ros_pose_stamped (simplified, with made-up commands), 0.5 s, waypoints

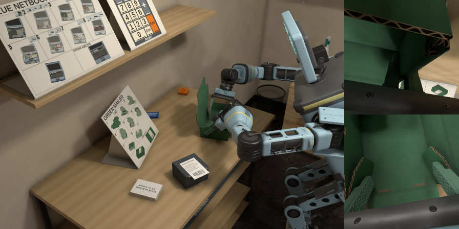R 574 -79 45, 10 58 -81, 99 4 15, 102. L 603 112 38, 64 2 -77, -3 100 1, 9. Base. Camera 348 1494 1075, 25 -79 -55, -96 -29 -2
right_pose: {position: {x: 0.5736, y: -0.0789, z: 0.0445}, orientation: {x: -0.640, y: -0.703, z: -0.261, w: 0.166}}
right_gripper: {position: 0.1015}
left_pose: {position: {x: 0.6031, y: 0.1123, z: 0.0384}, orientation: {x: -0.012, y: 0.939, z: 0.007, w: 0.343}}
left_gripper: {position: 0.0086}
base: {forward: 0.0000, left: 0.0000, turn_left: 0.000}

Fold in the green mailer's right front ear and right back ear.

right_pose: {position: {x: 0.5794, y: -0.0698, z: 0.0450}, orientation: {x: -0.646, y: -0.699, z: -0.246, w: 0.184}}
right_gripper: {position: 0.1018}
left_pose: {position: {x: 0.6038, y: 0.1113, z: 0.0379}, orientation: {x: -0.018, y: 0.938, z: 0.012, w: 0.346}}
left_gripper: {position: 0.0000}
base: {forward: 0.0001, left: 0.0000, turn_left: 0.000}
